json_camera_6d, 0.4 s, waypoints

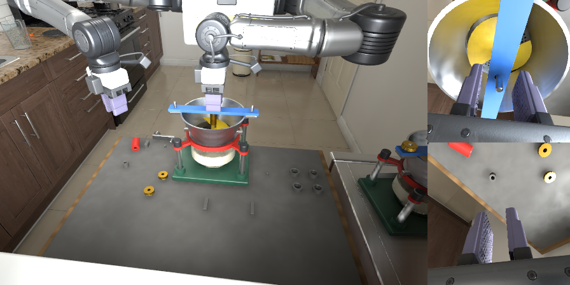R -251 -92 662, 1 79 61, 78 37 -50, 20. L 2 -106 672, 0 79 61, -10 61 -79, 38. Base. Camera 549, 0 -79 -61
{"right": {"position": [-0.251, -0.092, 0.662], "rotation": [0.626, -0.482, 0.614, 0.780, 0.374, -0.502], "gripper": 0.020}, "left": {"position": [0.002, -0.106, 0.672], "rotation": [0.995, 0.063, -0.080, -0.102, 0.606, -0.789], "gripper": 0.038}, "base": [0.000, 0.000, 0.000]}

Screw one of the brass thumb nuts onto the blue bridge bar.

{"right": {"position": [-0.236, -0.048, 0.666], "rotation": [0.815, -0.388, 0.429, 0.577, 0.476, -0.664], "gripper": 0.042}, "left": {"position": [0.065, -0.123, 0.636], "rotation": [0.995, 0.063, -0.080, -0.102, 0.605, -0.789], "gripper": 0.038}, "base": [0.000, 0.000, 0.000]}
